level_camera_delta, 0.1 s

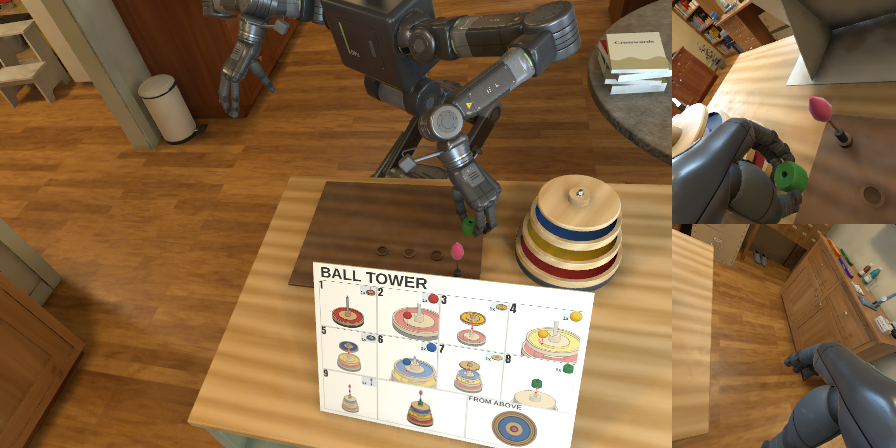R -326 623 1020, 0 100 0, -75 0 -66, 96, tips 15 -12 123, 21 106 124, 4 106 125, -13 107 122, -28 104 102. L 137 784 677, 0 100 0, -55 0 83, 27, tips 15 -25 124, 24 -67 126, 7 -66 125, -10 -41 58, -22 -40 53. Base. Camera 885, -14 73 67, 98 19 0

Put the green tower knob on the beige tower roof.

R500500500 L518471497500479500485t503485497i499509497m499506498r500500499l500499499 B500500500
